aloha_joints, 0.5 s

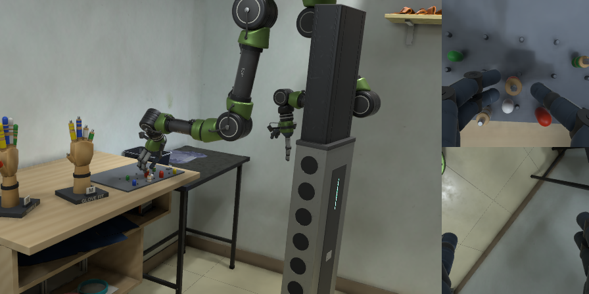R joints -1 -45 139 0 -107 36, 208 -270 134, 33 -37 -87, 76 -43 48, 126, tips 0 -75 146, 12 74 147, -12 74 147. L joints 11 1 90 43 -80 73, 543 227 53, 34 2 -94, 8 -100 0, 33, tips 0 25 145, 12 -24 146, -12 -25 146. Torso joints 827. Base. Camera -730 1457 552, 58 -79 -22, -79 -60 7
[0.186, 0.017, 1.573, 0.747, -1.391, 1.277, 0.26, 0.000, 0.025, 0.145, 0.012, -0.024, 0.146, -0.012, -0.025, 0.146, -0.019, -0.782, 2.421, 0.004, -1.876, 0.625, 1.00, 0.000, -0.075, 0.146, 0.012, 0.074, 0.147, -0.012, 0.074, 0.147, 0.827, 0.000, 0.000, 0.000]

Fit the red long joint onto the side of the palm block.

[0.186, 0.020, 1.531, 0.753, -1.361, 1.249, 0.14, 0.000, 0.018, 0.145, 0.012, -0.015, 0.147, -0.012, -0.017, 0.146, -0.020, -0.782, 2.421, 0.004, -1.876, 0.625, 1.00, 0.000, -0.075, 0.146, 0.012, 0.074, 0.147, -0.012, 0.074, 0.147, 0.827, 0.000, 0.000, 0.000]
